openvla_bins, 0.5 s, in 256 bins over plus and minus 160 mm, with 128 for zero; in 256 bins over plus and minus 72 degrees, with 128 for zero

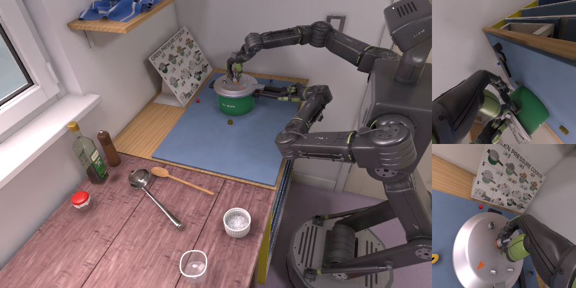R 89 -314 1387, 7 74 67, -66 -47 59, 15, tips 7 31 123, 24 58 124, 5 64 125, -10 41 58, -21 40 52. L 302 -215 1345, -87 4 49, -43 41 -80, 24, tips 15 -27 124, 24 -64 125, 7 -67 125, -10 -43 56, -22 -42 51. Base. Camera 877, -7 -74 -67

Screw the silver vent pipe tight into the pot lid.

129 128 128 128 126 126 64 116 99 139 131 140 131 128 146 134 128 127 128 128 128 128 128 128 128 128 128 128 23 128 128 128 128 128 128 128 128 128 128 128 128 128 128 128 128 128 128
